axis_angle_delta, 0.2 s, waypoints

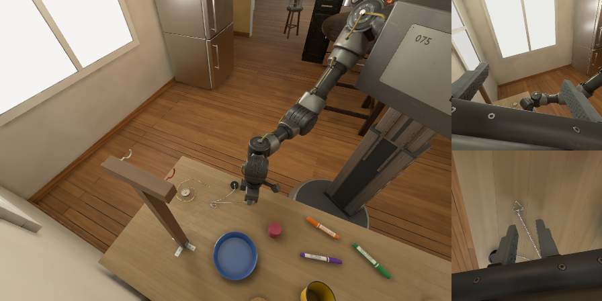R 608 -124 46, 7 1 -100, 63 78 5, 28. L 411 184 684, 33 -94 -7, -88 -28 -39, 110. Camera 854 169 812, -29 -57 -77, -87 50 -4

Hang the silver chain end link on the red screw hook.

right position: -1.1 0.5 -0.8; rotation: -0.12 0.42 0.90 8.9
left position: 0.0 0.0 0.0
